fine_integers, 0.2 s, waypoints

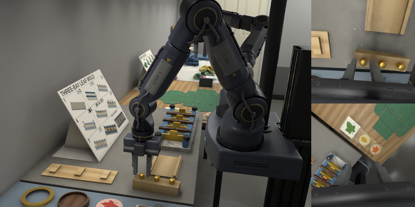R 242 -561 312, 0 0 -100, -71 -71 0, 57. L 370 312 59, 0 0 -100, -100 3 0, 32. Base. Camera 187 1147 570, 16 -94 -31, -98 -18 3
24216,-56136,31233,28987,-12016,5,5693,37047,31169,5851,21899,-22515,-84,3193,0,0,0

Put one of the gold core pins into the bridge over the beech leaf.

24210,-56141,31228,28988,-12017,4,5693,37037,31177,4889,21898,-22536,35,3193,1,-2,-3
